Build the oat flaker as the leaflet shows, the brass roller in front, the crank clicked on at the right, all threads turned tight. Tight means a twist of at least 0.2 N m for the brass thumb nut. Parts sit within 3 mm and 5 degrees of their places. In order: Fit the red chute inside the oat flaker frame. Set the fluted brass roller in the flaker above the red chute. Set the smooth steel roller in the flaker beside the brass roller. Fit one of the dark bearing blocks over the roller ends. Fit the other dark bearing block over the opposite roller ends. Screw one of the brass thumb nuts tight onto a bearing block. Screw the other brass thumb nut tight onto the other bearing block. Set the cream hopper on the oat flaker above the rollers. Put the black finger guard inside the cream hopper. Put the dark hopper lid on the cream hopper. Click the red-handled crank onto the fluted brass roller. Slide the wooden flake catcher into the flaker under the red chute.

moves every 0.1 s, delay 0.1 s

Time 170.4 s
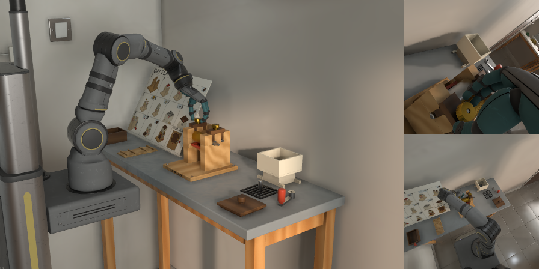C516 R497613681500600500586500449031t511517604i521560606m505561605e430544628

R501500500500485500500t501512500i499494500m500488500
Rt500505500i500494500m500495500
R501500500t501508498i499495498m500497498
Rt502520492i498489496m499492495
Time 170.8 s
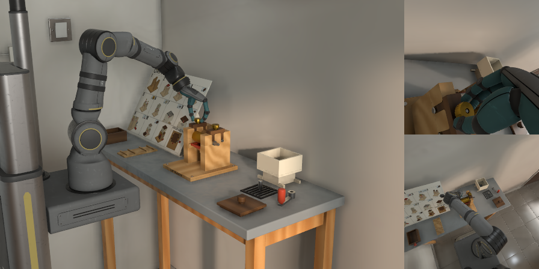C516 R497613681500600500595500468019t512522605i520553606m505555606e427544626

Rt504531486i497485494m499487493
Rt503531485i498484494m499486493
R501499499500504500500t503531486i498484494m500485493
R501499499500513500500
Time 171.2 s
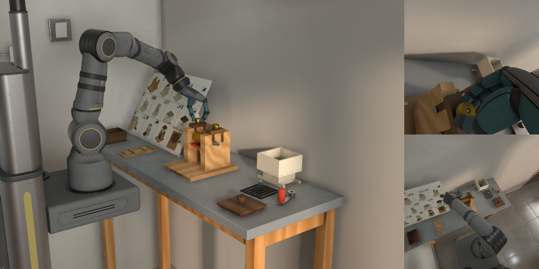C516 R497613681500600500594500467015t513525604i521552605m505554605e427544626

R501499499500522500500
R501500499500527500500
R501500498500529500500
R500499498500530500500
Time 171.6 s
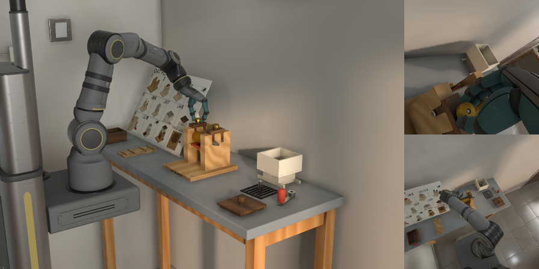C516 R498613681500600500580500440015t508525604i521550605m506556605e434546631

R500499498500530500500t509530486i496487495m498483492
R500499498500530500500
R500499498500527500500t512530486
R499499498500518501500
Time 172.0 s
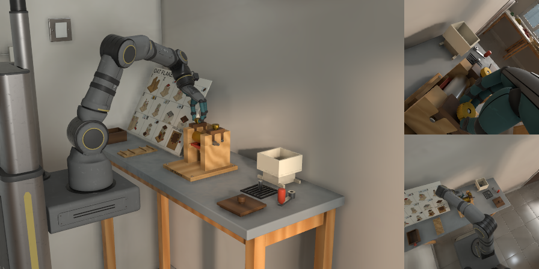C516 R498613681501600500554500416014t504526603i521550605m505555605e441550636

R499499498t516530486m500482492
hold
Rt519530486i497487494
hold
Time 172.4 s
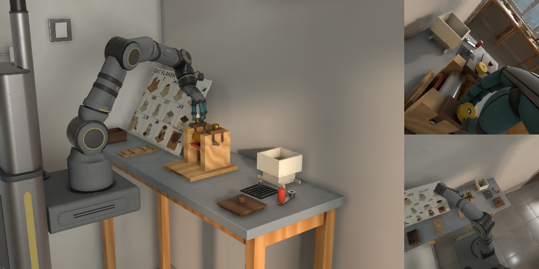C516 R498613681500600500548500412014t504526603i521550605m508555605e442551637

Rt516526489i497488495m496486494
Rt515518495i497501499m497491496
Rt511495503i499524500m498508499
Rt509462499i499547493m499535496
Rt505449489i500552486m501550488
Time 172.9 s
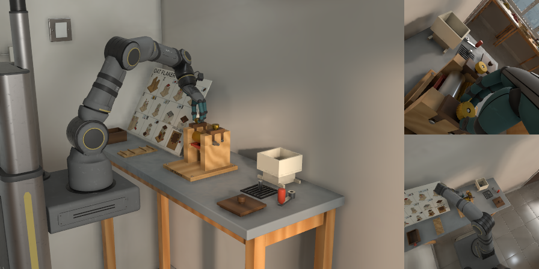C516 R497613681500600500548500412026t510523605i521563605m506559605e442551637

R501501499500500500500t499456486i498536485m497541488
Rt498474486i497517491m497521491
Rt500488491i497507495m497510494
R501499500
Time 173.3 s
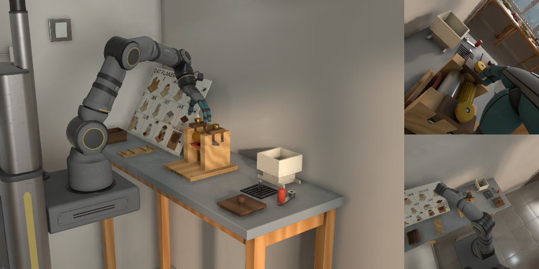C516 R497613681500600500547500412080t512473593i519608591m504606594e442551637

R502494499t501502502i499495503m500496503
R506480496m500495504
R512469491501499499500t500504503i500495504
R522472484501499498500t500503502i500496503m500497503
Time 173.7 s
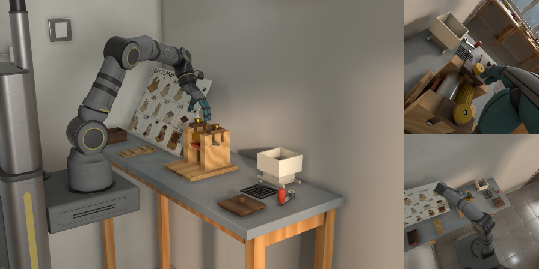C516 R499609680500600500547500412080t513472593i517605593m503605595e441550636

R530483478501498497500i500497503
R537493473501498496500t500502502
R539498472502498496500t500501501i501500500e506500488
R540500470502498496500t500503502i500497502m500497501e508501488
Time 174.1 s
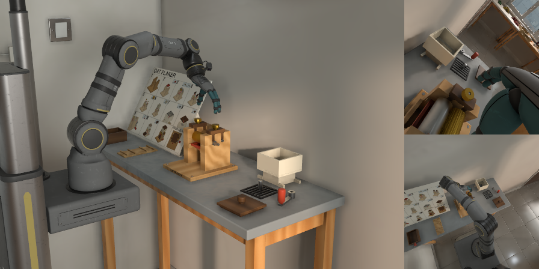C516 R510603672504600502550500413080t513475595i517602596m503603598e442550633

R540500470501498496500t500501500i500499500m500499500
R540500471501497495500t500499499i500501500
R540500471502497495500t500500499i500501500
R540500470502498495500i500501500m500501500
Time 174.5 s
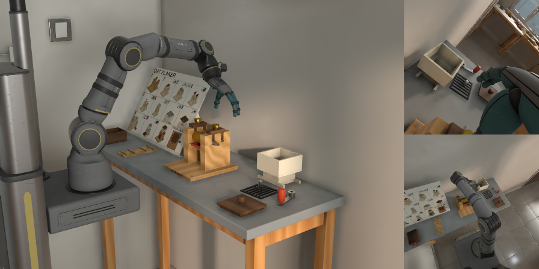C516 R525603662509600504552499415080t513476595i518602597m503601598e446550630

R540500470502498496500t500501501
R541504470501498496500
R541511471502497495500
R540523470502497495500
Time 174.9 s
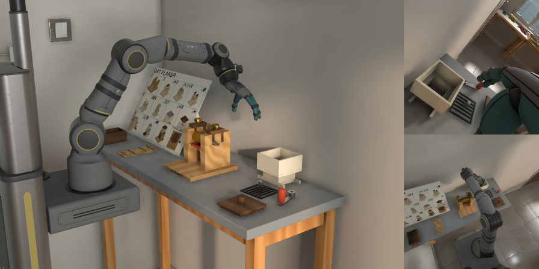C516 R540604651513599506554498416080t512477596i518602597m503602598e451553627

R539533471502497495500
R538539472501498496500
R534539476501498496500
R525531482
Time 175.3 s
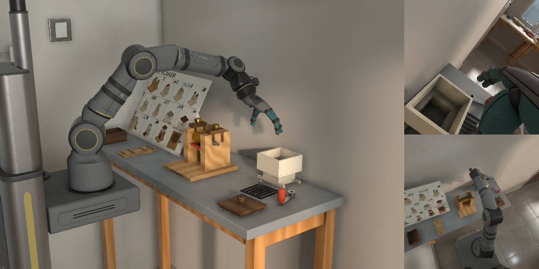C516 R554615640518598509557497418080t512477596i518602597m503602598e459558625

R516521488501499498500e512509494
Re506505495
R503504498
hold
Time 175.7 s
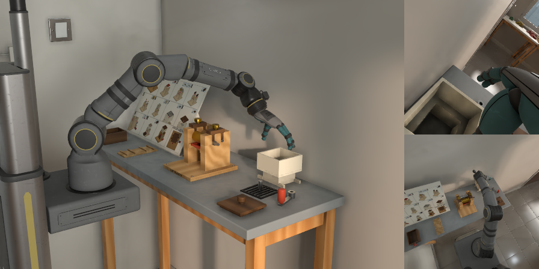C516 R560622636520598510558496418080t512477596i518602597m503602598e462561624

hold
hold
R500505501
R501512502
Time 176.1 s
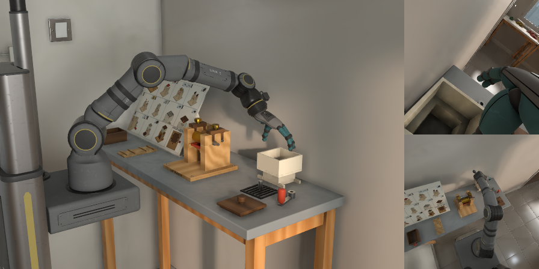C516 R560623636520597510558496418080t512477596i518602597m503602598e462561624

R503520503
R505524503
R505520502
R503512501
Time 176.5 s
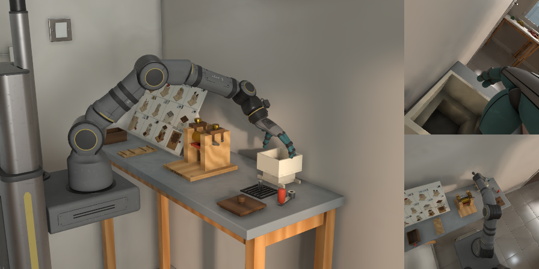C516 R561631637520598510558496418080t512477596i518602597m503602598e465564625

hold
hold
R500500500
Rt500505503i500492505m500494504
Rt500511507i500486508m500488507
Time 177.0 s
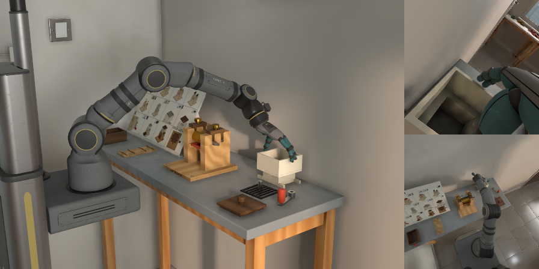C516 R562632638520597510558496418080t512478597i518601598m503601599e465565625

Rt500512507i500487507m500487507
Rt500506504i500494503m500494503
Rt501508503i500493503m500499500
Rt501518506i500489504m500498500
Rt500524506i499484505m500494500
